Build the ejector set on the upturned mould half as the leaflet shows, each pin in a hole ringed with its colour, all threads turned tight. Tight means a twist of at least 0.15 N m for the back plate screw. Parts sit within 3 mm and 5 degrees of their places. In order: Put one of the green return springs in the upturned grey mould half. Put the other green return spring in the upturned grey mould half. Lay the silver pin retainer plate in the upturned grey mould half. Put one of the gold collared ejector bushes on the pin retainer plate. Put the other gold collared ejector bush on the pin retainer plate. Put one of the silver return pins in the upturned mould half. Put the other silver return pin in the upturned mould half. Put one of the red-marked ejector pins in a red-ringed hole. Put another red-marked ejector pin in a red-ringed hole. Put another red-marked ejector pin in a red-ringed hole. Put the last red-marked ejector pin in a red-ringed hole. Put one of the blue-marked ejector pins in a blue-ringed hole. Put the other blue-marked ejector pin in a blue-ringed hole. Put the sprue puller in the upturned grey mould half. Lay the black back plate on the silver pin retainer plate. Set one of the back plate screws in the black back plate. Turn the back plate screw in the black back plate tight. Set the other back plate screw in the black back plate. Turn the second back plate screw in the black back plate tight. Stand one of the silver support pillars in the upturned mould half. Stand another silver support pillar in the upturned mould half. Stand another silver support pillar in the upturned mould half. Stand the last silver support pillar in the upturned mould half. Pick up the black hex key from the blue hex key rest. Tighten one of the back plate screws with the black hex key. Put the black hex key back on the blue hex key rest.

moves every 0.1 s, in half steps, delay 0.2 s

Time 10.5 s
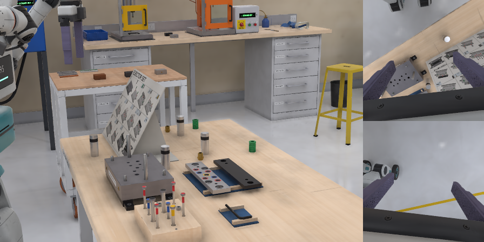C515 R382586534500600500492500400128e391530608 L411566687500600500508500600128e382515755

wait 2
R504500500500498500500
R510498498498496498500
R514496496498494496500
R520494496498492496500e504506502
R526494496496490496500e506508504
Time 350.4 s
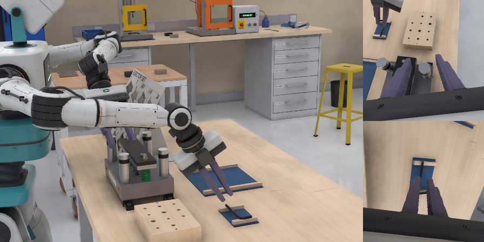C515 R526644583547587516582451528015e424573550 L456614611537575445417500445054e434558723

hold
hold
R504510502 L502512500
R510520504500498498500 L502526500
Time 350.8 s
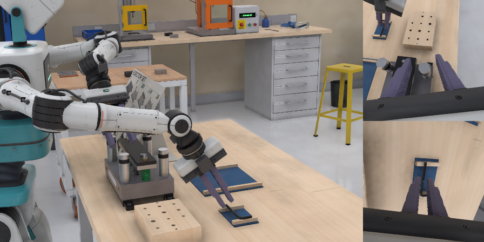C515 R526647583547587516583451527015e424574550 L456614611537575445417500445054e434558723

R512524504 L502534500
R512522504 L502534500
R510518504 L502530500498502500500
R510514502 L502524502
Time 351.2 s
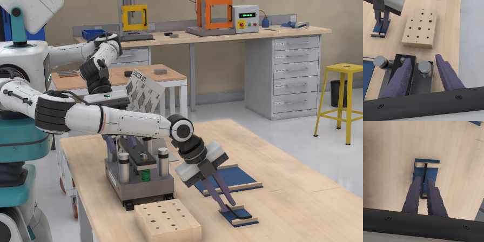C515 R528652583547587516582450528015e427576552 L457619610537575445417500445054e435562723

L500512502
R500502500
hold
R500500500500500500486 L500500500500500500460
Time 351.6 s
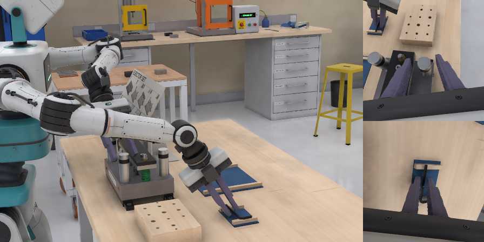C515 R530654584547587516582450528015e428577553 L457623611536574444416500445054e435564723

L502500500500500500460
L500500500500500500460
L500500500500500500460
hold
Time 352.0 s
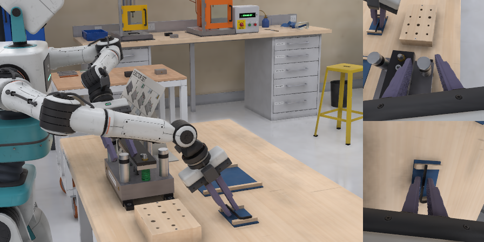C515 R530654584547587516582450528015e428577553 L457623611536574444416500445040e435564723

hold
R500496500 L500496500
R500478500 L500476500
R500454498498500502500 L500452500
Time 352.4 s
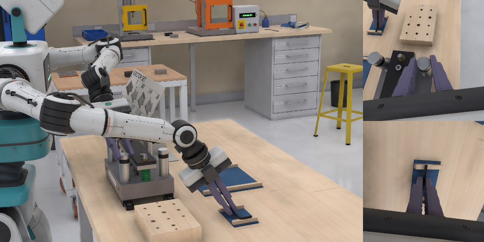C515 R530654584547587516582450528006e428577553 L457623611537574444416500445030e435564723

R496432498496500508500 L498428510500498498500
R496424500494500516500 L498416524500494498500
R494446500492500524500 L497418548498490500500
R492476498491500530500 L497428572498488500500
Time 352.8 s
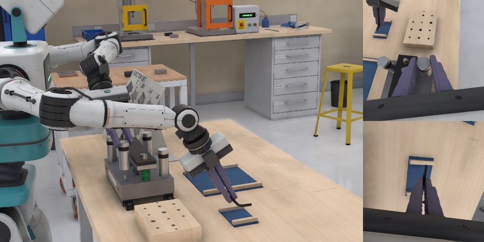C515 R529641583542590514585456529006e429572554 L457610613538575445417500444030e434556725

R492494498489500532500 L498434584500486500500
R492498498489500530500 L496436586500484500500
R496500498494500514500 L496436586500484500500
R500500500500500496500 L496436586500484500500
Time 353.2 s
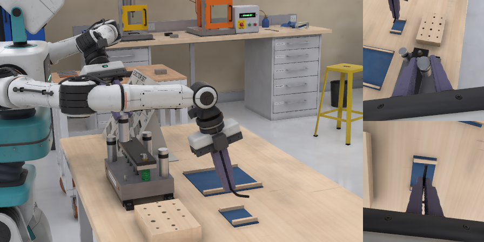C515 R528638583519598507593479532006e440569567 L456595631543574449424500435029e431548740

R504500500506500480500e465496457 L496436586500484500500
R508498502509500470500 L496438586500484500500
R508496504511500470500 L498438588500484500500e463470565
R508494504511500472500 L500440588500482498500e459472563
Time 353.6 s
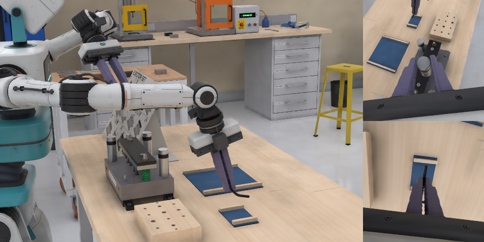C515 R528638583528596509590471531006e438568563 L455583648548575454431500428029e427543751

R506496502510500478500 L504444592500482498500e459484563
R502498502506500484500 L510448594500482500500e459492563
L518452596500482500500e461498561
L524458598500482500500e461504559
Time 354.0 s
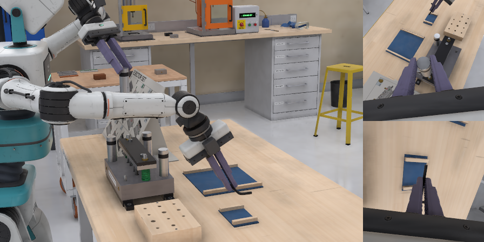C515 R530637584546588516583452528006e428570553 L455570667554574461441500419029e418538765

R500500500500500500500 L532468599500482500500e461510557
L538474599500482500500e463516553
L542482597500482500500e467520547
L546488595500484498500e469522543
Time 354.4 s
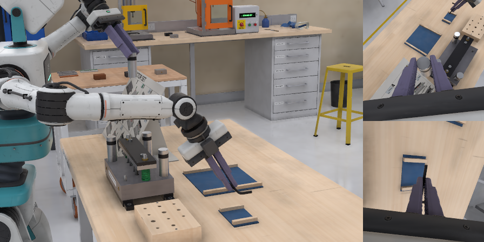C515 R530637584547587516582450528006e426571552 L461561692559575469454500411029e408540781

L552494595500484498500e473522537
L552496593500484500500e477522530
L552498593500484500500e478520524
L554498593500484498500e480518522
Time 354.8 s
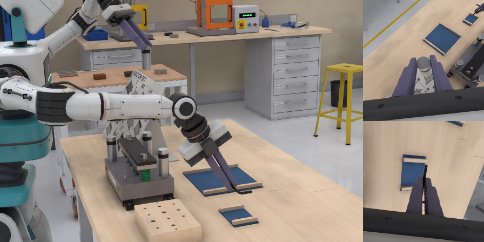C515 R530637584547587516582450528006e426570552 L471560711562574475464500407029e403544788

L552498589500484498500e484516518
L545496581500484500500e490512512
L535498563500488500500e492508508
L523498544502492498500
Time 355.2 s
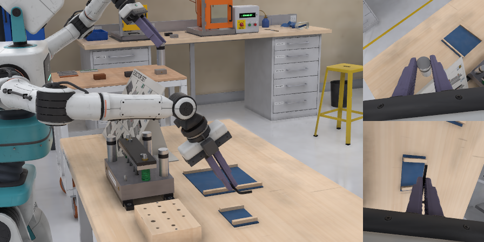C515 R530637584547587516582450528006e426570552 L482560731565574483475500403029e398548793

L510496522
hold
hold
hold
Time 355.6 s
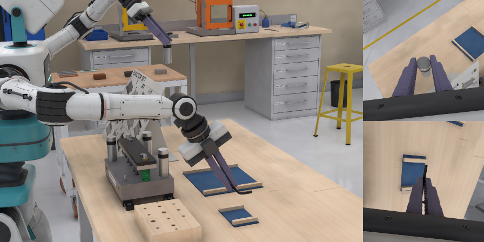C515 R530637584547587516582450528006e426571552 L487560740565574487480500402029e397549794

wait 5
L498496500 B500500496
B500500485
B500500469
R498500494 L500498496 B500500454
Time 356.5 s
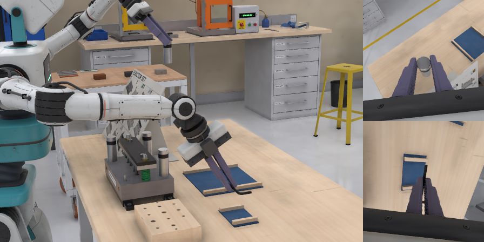C515 R529637582548587515582450527006e426571551 L487560738565574486479500402029e398549794

L500498494 B500500443
B500500436
L500496498 B500500434
R498500500 B500500436
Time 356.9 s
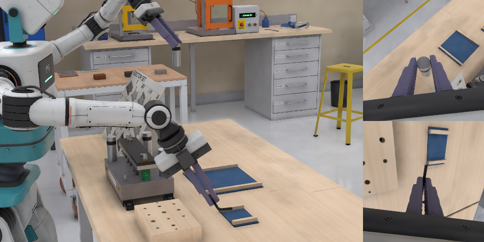C515 R514637557549587508585450514006e409571543 L496560717562574476464500407029e414549787

B500500443
B500500454
R502498502 L498498504 B500500467
B500500483
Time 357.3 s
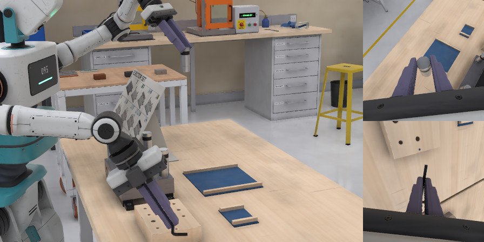C515 R489637529550586499586450498006e383571535 L503560689557575465448500415029e436549773

R502498504 L498498506
hold
hold
R500500498
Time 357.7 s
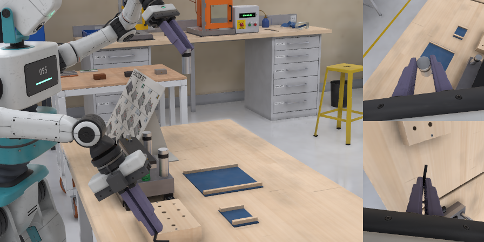C515 R483637524550587497586450494006e375571534 L503560684555574463444500417029e442549768

hold
hold
R500498502
R502498510498492498500
R508494520494482498500
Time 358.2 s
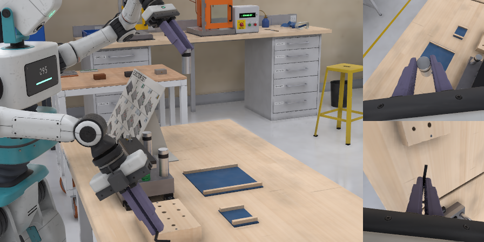C515 R484637523550587497586450494006e375571534 L503560684555574463444500417029e442549768

R511492530492474498500
R515490540490470496500
R515490542490466494500
R515490542488464494500
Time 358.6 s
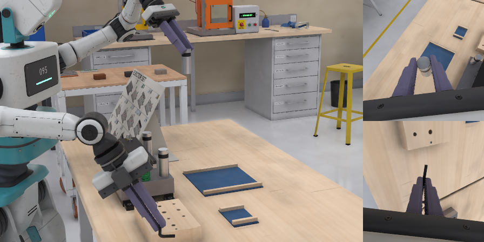C515 R485635529551586500585449510006e376571534 L503560684555574463444500417029e442549768

R515490542488466494500
R515490544488466494500
R513488544490466494500
R513488542490466492500
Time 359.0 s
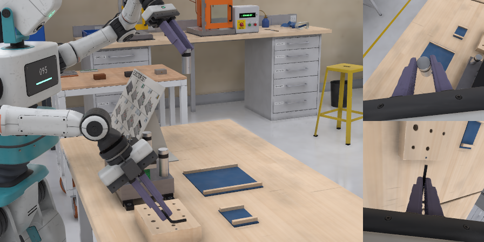C515 R489633538554584506577447537006e377571534 L503560684555574463444500417029e442549768

R511490542488466492500
R509490544488466492500
R509488544488466492500
R509488542488466492500
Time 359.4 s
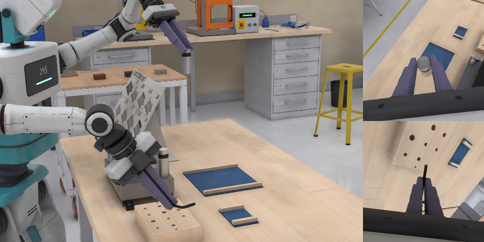C515 R491631548556582514561448560006e379571535 L503560684555574463444500417029e442549768

R509488544488468490500
R507488544488468490500
R505488542488466490500e508494504
R505488542488466488500
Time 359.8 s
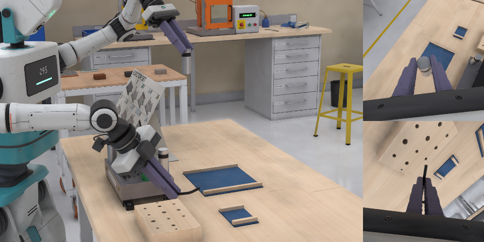C515 R493629556557580520542451576006e380572535 L503560684555574463444500417029e442549768

R505486544486468488500
R503488544486468488500
R503488542488468488500
R503488542488468488500
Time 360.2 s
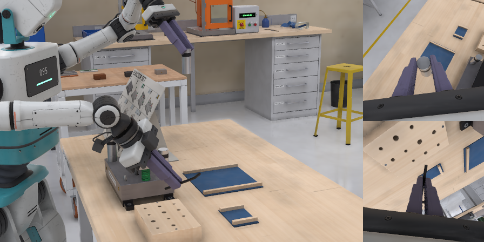C515 R494626566558577526517457589006e381571536 L503560684555574463444500417029e442550768

R501486542488468488500
R501486544488468486500
R501488544488468486500
R499488542488470486500
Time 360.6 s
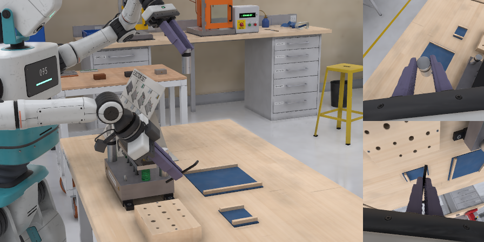C515 R495623575557575533491466594006e383572536 L503560684555574463444500417029e442549768

R497488542488470486500
R497486542488468484500
R495488542488468484500
R495488542488470484500
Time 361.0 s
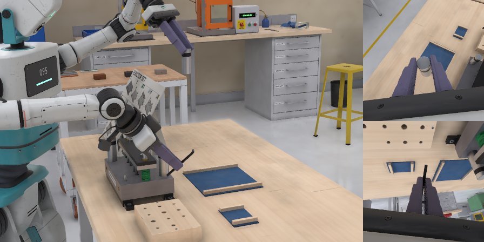C515 R495621585557572539465478591006e384573537 L503560684555574463444500417029e442549768

R495486542488470484500
R495486542488470484500
R493488540488470482500
R491488540488470482500
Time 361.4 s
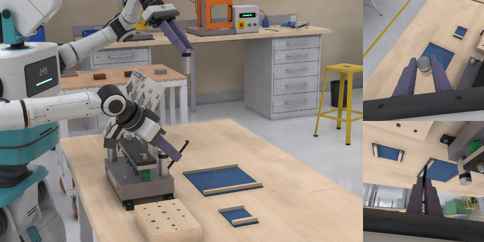C515 R494618595555570546442492581006e386573538 L503560684555574463444500417029e442549768

R491486540488470482500e508498504
R491486540488472482500e508496504
R491488540490472480500e508500504
R491488540490470480500
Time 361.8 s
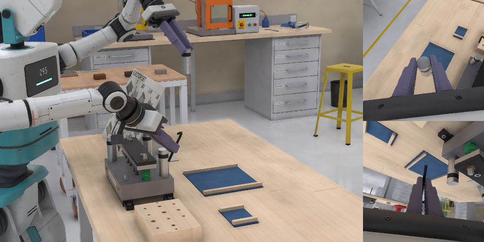C515 R492615605553567552423511563006e388574538 L503560684555574463444500417029e442549768

R489486540490470480500
R487488540488472480500
R487486538490472480500
R487486538490472480500
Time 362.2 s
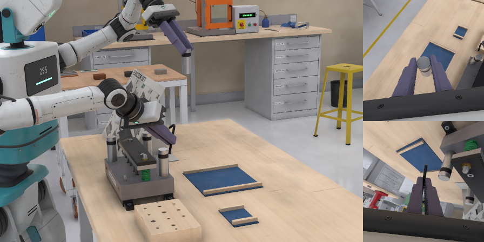C515 R490612613551564558415526546006e389574539 L503560684555574463444500417029e442549768

R485488538490472478500
R485488538490472478500
R485488536490472478500
R483488536490472478500
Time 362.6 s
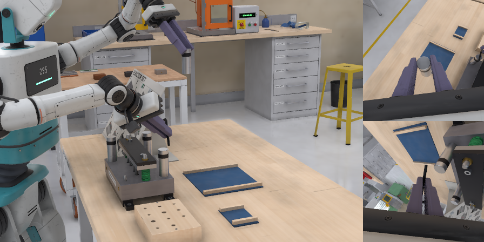C515 R487610621548561563413543524006e391576540 L503560684555574463444500417029e442549768

R483486536492474478500
R483488536492474476500
R481488536490474476500
R481488536490474476500
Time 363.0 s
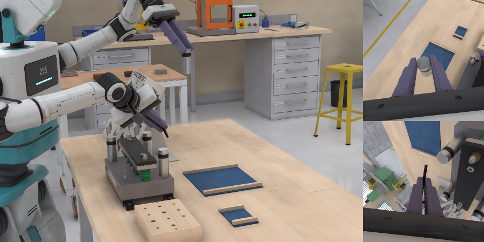C515 R483606631544558569420561499006e393578541 L503560684555574463444500417029e442549768

R481488536492474476500
R481488534494474476500
R479488534492474476500
R479488534492474474500
